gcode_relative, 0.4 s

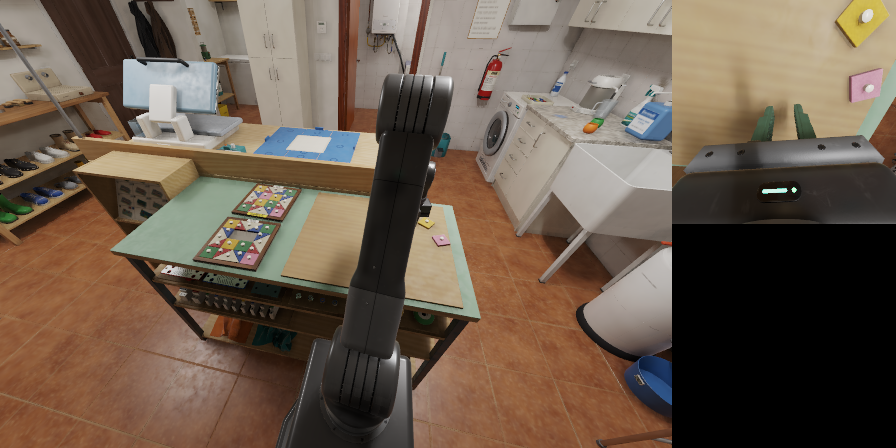R 576 -110 83, 0 0 -100, 18 -98 0, 28. Base. Head 11 42. Camera -86 16 666, 73 15 -67, 20 -98 0

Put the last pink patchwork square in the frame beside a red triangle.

G91 G1 X21.4 Y-90.4 Z-1.5
